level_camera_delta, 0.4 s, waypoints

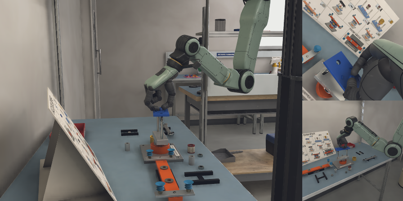R 29 221 1081, 2 99 11, -95 5 -32, 1, tips 23 40 129, 25 67 130, 8 54 76, -14 52 67. Base. Camera 389, 0 17 99, 100 1 0

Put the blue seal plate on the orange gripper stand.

R496503505500500500499t501508496i501494497m500500500r500500500 B500500499
